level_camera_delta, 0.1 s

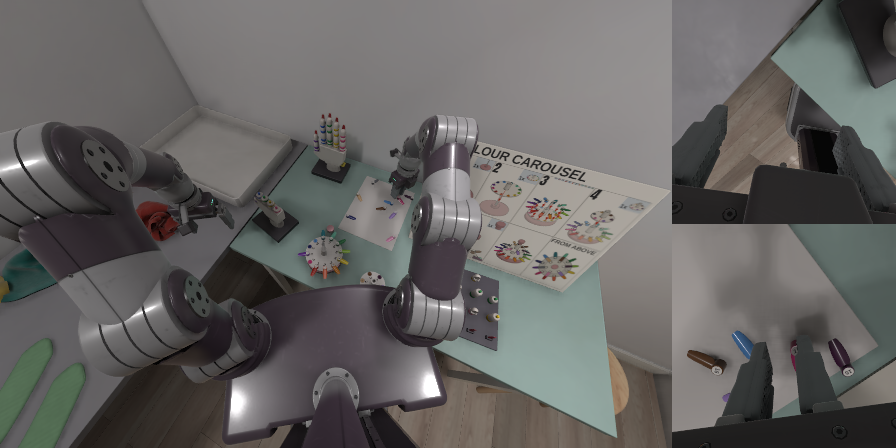R 242 706 551, -1 100 -1, 84 2 55, 23. L -358 563 322, 0 100 1, 99 0 14, 94. Base. Camera 746, 0 87 50, 100 0 0

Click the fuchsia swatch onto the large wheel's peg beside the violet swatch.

R508505506501501499500 L500500500500500500500 B500500500
